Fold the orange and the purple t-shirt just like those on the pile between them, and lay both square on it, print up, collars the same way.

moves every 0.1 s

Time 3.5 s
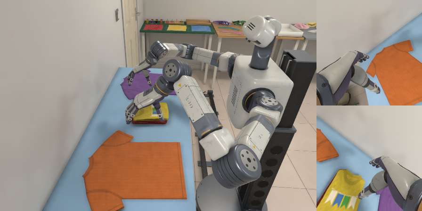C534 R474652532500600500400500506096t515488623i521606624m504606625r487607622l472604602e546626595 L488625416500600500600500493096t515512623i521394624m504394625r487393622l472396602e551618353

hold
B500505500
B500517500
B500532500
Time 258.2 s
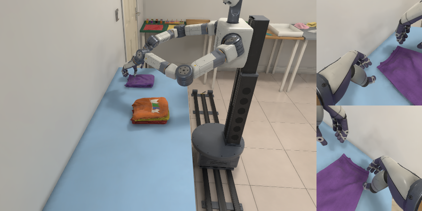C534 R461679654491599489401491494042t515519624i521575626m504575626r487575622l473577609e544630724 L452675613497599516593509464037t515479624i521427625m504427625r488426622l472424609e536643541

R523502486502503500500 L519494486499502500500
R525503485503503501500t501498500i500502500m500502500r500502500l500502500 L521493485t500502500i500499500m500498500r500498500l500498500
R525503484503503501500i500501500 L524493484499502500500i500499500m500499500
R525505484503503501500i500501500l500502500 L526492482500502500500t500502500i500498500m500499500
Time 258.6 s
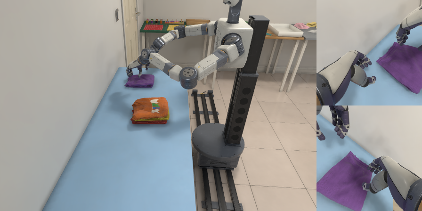C534 R471680648490599493401490498045t515517624i521577626m504577626r487577622l473579609e544632724 L461673606496599515592509461040t515481624i521426625m504425625r487425622l472423609e541642531

R525506484503504501500t500499500i500501500r500501500 L527492481500503501500m500499500
R523506485503503501500t500499500m500501500r500501500 L528493482499503501500t500502500r500499500l500499500
R520506487502503501500t500499500i500501500l500501500e497503492 L528493483499503500500t500501500i500499500m500499500
R518508489502503500500t500499500i500501500m500501500r500501500e497503492 L528494484499503500500t500501500i500499500m500499500r500498500l500498500
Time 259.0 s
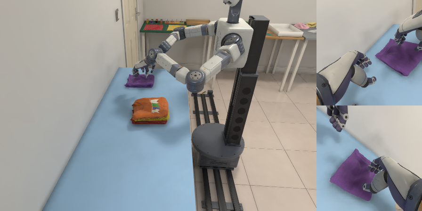C534 R480683643488599498401488502047t515516624i521578626m504578626r487578622l472581609e543634721 L473670598496599514590510458043t515482624i521424625m504424625r487424622l472422609e549641520

R516511490502503500500t500499500e498506492 L527496486499503501500m500499500
R515514491501502501500t500499500i500501500m500501500r500501500l500501500e500509494 L526498487500503501500t500501500i500499500m500499500
R513518493501502501500 L525499489500502500500m500499500
R511521494501502500500 L523500490500502500500t500502500i500499500m500499500r500499500l501499500
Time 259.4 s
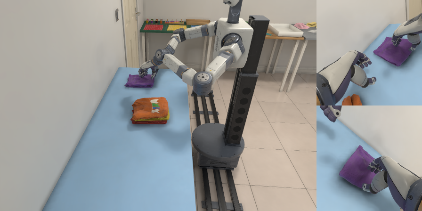C534 R486689639487599500401487505049t515515624i521579626m504579626r487579622l472582609e543637718 L483669593495599514588511455045t515483624i521423625m504423626r487422622l472420609e556639511

R508522496 L523500491499502500500i500499500m500499500
R505519498501501500500 L522500491499502500500i500499500m500499500r500499500l500499500
R502516499 L522500492500502500500i500499500
R501513499 L522500493500502500500i500499500m500499500r500499500l500499500
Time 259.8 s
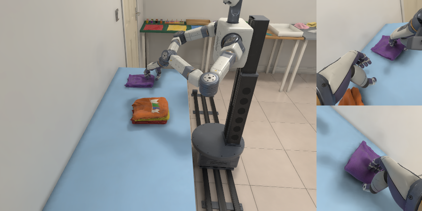C534 R487697638487599501401487507049t515515624i521579626m504579626r487579622l472582609e544642716 L493669590495599513587511452048t515484624i521422625m504422626r487421622l472419609e563638505

R500511500 L520500493500502501500
R500509500 L518500495500502501500
R500507500 L515500496500502500500t500501500
R500505500 L512500497i500499500m500499500r500499500
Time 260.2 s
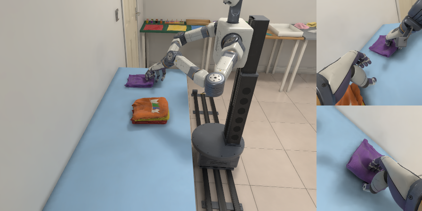C534 R488700638487599501401487507049t515515624i521579626m504579626r487579622l472582609e544644715 L499669587494599513586512450048t514485624i521422625m504421626r487421622l473419609e569636501

R500504500 L509500498
L507500499500501500500
R500501500
hold
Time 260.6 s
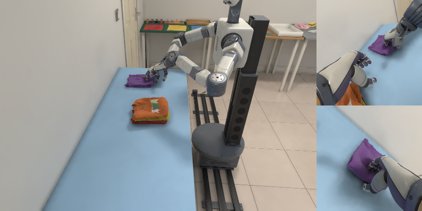C534 R488701638487599501401487507049t515515624i521579626m504579626r487579622l472582609e544645715 L502669587494599513585512449050t514485624i521421625m504420626r487420622l473419609e572635499

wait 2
R498501500500500501500t500501500m500499500r500496500l500496500e499497501
R497501500t500506500i500497500m501498500r500494500l500494500
R497500500500500502500t500504500i500496500m500496500r500497500l500497500
R497500500500500502500t500504500i500497500m500498500r500496500l500496500
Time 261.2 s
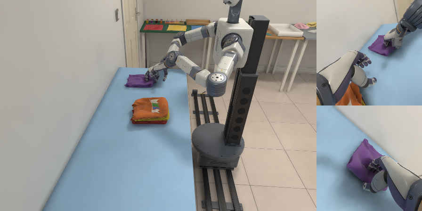C534 R487701638485599501401485507043t515519624i521576626m504577626r487575622l472577609e544644715 L502669587494599513585512449050t514485624i521421625m504420626r487420622l473419609e571635499

R497500501500500502500i500496500m500496500r500498500l500498500
R497500501500500502500t500504500m500498500r500496500l500496500
R498501500500500502500t501510498i500494499m500497499r500496500l500496500
R498501500500500503500t501516497i500492499m500495499r500496500l500496500
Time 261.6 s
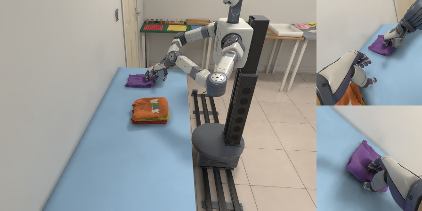C534 R485701638482598501402482507034t516524624i521572625m504573625r487571622l472573609e544644715 L502669587494599513585512449050t514485624i521421625m504420626r487420622l473419609e571635499

R498500500500500503500t501514497i500492498r500496500l500496500
R498500500500500503500t500509498i500493499m500495499r500496500l500496500
R498501500500500503500t500506499i500495499m500496499r500496500l500496500
R498501500500500503500i500496500m500496500r500496500l500497500
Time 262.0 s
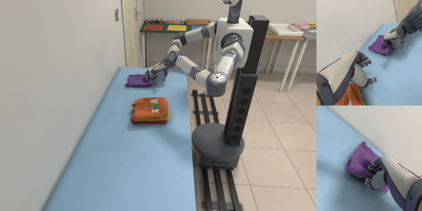C534 R484701638478597501403478507013t516538621i521563624m504567624r487566622l472568609e545645715 L502669587494599513585512449050t514485624i521421625m504420626r487420622l473419609e571635499

R498500500500500504500t500504499i500496499m500497500r500497500l500497500
R498500500501500505500i500496499m500497500r500497500l500497500
R498501500501500506500t500504500i500496500m500497500r500497500l500497500
R498501500500500506500t500503500i500497500l500497500
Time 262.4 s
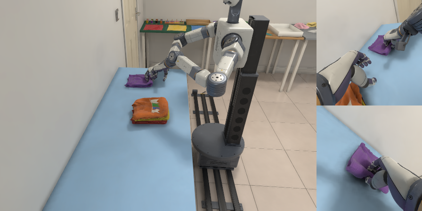C534 R483701638471596502404471506006t516541621i521560624m504563624r487562622l472564609e545646715 L502669587494599513585512449050t514485624i521421625m504420626r487420622l473419609e571635499

R499500500500500506500t500503500i500497500m500498500r500497500
R499500500500500505500t500505499i500496499m500497500r500497500l501497500
R499501500500500503500r500497500
Ri500495499m500497500r500497500l500497500
